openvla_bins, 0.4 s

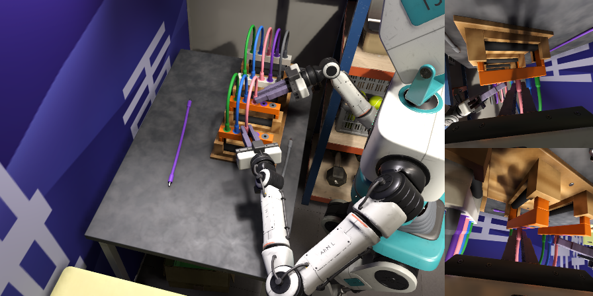R 124 -176 1414, -91 35 23, 13 76 -64, 12. L 79 -59 1316, -20 -59 79, -98 16 -13, 13. Base. Camera 1120, 0 -64 -77

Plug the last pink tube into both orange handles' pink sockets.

128 125 123 129 125 129 56 130 124 124 131 127 129 56 128 128 128
